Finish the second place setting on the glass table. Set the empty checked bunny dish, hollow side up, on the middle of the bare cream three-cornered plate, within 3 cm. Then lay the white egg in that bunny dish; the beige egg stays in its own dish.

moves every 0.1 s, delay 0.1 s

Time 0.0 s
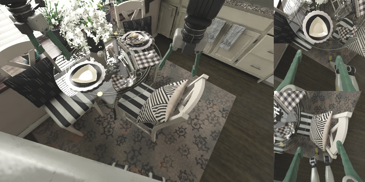C558 R542597336500600500597500474124e595507290 L408591356500600500597500475124e366487301

hold
R500499500 L500502499501501499500
R500497500e500493498 L502504496503503498500
R500494500500499500500e499489497 L504508492506506495500
R499492500500497500500e497488497 L506512489509509493500
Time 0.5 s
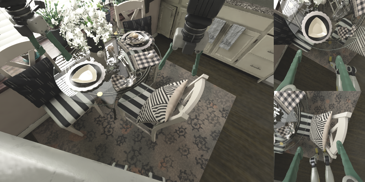C558 R542596336500600500597500475124e595506290 L409593354502600503596499471124e364488300

R499491499500496500500e497486496 L506515487511511492500
R500489499500495500500e497486496 L508515486512512491500
R500487500500494500500e497482494 L509515486512512490500
R500486501500493500500e495479493 L510516487511511490500
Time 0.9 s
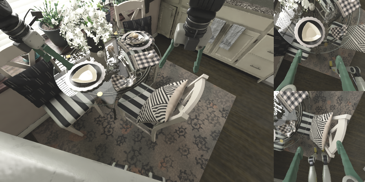C558 R542591336500600500598500481124e594500288 L412599349517597518589493455124e349500289

R500486500500493500500e493479493 L511516488511511491500
R500485500500493500500e494481493 L511516489511511491500
R500486500500493500500 L513517490511512491500
R500488500500494500500 L516519491511512492500
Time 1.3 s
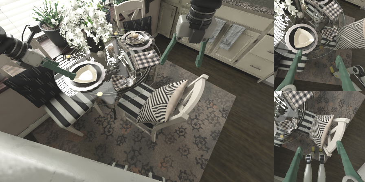C558 R542585336500600500600500492124e592491285 L417606344535589529578490439124e336524276

R500490500500495500500 L519522492511513493500
R500490501500496500500e496489495 L524525494510514494500
R500493501500497500500e495490496 L520521496507511496500
L509511498503506498500e502517495
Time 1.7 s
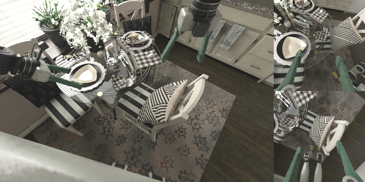C558 R542580336500600500600500499124e591487283 L426616340550580534563493423124e333549265

R501500500 Le503520496
Le504519498
Le505519499
Le505519499
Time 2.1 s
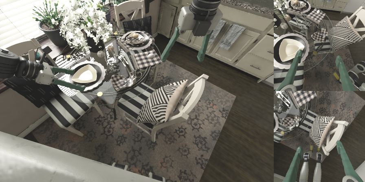C558 R542580336500600500600500500124e590486283 L427617340552579533561494421124e334557263

Le506519500
R500499500 L504503501500501501477e506516504
R500498500 L513510503500505502500e507509515
R500498500 L521517505501508502500e509506522
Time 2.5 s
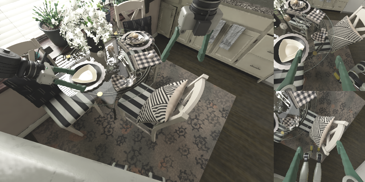C558 R542580336500600500600500500124e590486283 L429618340552579533560494420119e337565263

R500498500 L523519507501508503500e515519523
L522518507500508503500e522528525
R500499500 L521515510500508504500
L521514511500507504500
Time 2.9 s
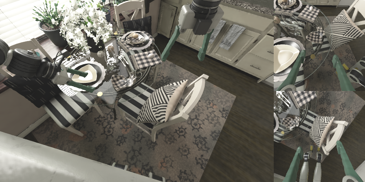C558 R542579336500600500600500500124e590485283 L438626343552581527549497413101e344573274

L522514512499507504500
L525517516499509506500
L530519520499510507500
L535521522499511508500
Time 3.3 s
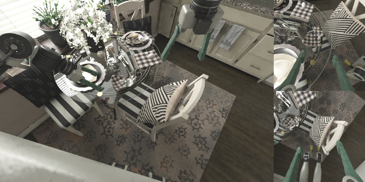C558 R542579336500600500600500500124e590485283 L449634350549585519537500407101e357582287

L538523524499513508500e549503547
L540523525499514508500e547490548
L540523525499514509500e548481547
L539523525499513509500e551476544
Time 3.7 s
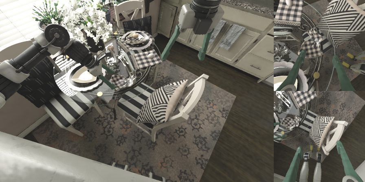C558 R542579336500600500600500500124e590485283 L466644360541591508517501402101e378583307

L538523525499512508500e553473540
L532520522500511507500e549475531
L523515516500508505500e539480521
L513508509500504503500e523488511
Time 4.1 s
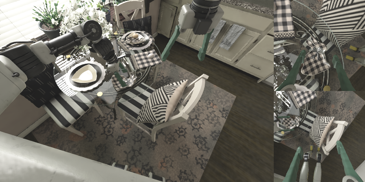C558 R542579336500600500600500500124e590485283 L481653370531595499499500400101e401572324

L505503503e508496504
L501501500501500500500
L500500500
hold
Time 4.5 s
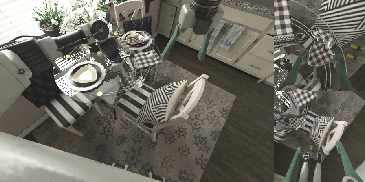C558 R542579336500600500600500500124e590485283 L483654372529596499496500400101e407569327

L505500499
L513501498e508495503
L525503496e517494505
L536504494e528499505
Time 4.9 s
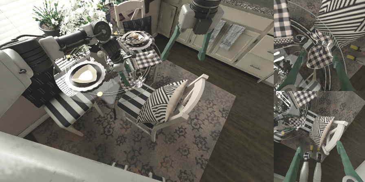C558 R542579336500600500600500500124e590485283 L487655371529596499497500400101e409568328

L535512493e529506501
L520522496e520510498
L507525499500499500486
R499500500 L501520500
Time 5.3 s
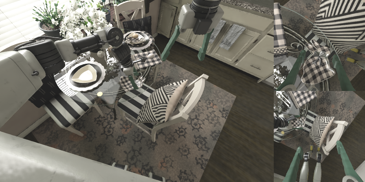C558 R542579336500600500600500500124e590485283 L499662369529596499497500400101e419570328

L500511501
hold
hold
hold
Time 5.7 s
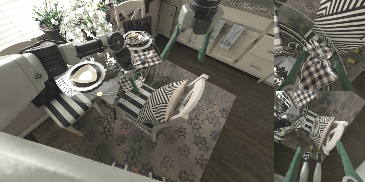C558 R542579336500600500600500500124e590485283 L499666369529596499497500400101e421572327

hold
L500500500500500500461
hold
hold
